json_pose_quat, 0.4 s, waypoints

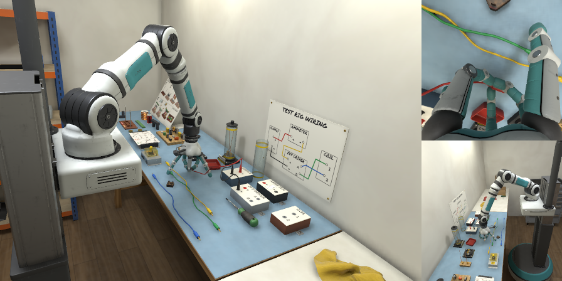R 510 299 27, -2 -5 -100, 50 87 -5, 6, tips 0 -3 131, 95 -30 143, 6 5 131, -14 17 131, -96 -31 143. Base. Camera -39 -802 665, 47 80 -36, 87 -48 7
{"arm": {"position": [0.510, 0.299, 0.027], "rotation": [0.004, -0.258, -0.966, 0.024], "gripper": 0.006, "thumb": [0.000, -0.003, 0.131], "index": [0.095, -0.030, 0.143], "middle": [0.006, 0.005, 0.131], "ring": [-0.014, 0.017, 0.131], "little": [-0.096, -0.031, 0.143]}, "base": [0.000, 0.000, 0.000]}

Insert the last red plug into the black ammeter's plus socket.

{"arm": {"position": [0.509, 0.299, 0.062], "rotation": [-0.001, -0.254, -0.967, 0.032], "gripper": 0.000, "thumb": [0.000, 0.009, 0.120], "index": [0.090, -0.029, 0.145], "middle": [-0.003, -0.004, 0.122], "ring": [-0.007, 0.009, 0.125], "little": [-0.093, -0.031, 0.143]}}
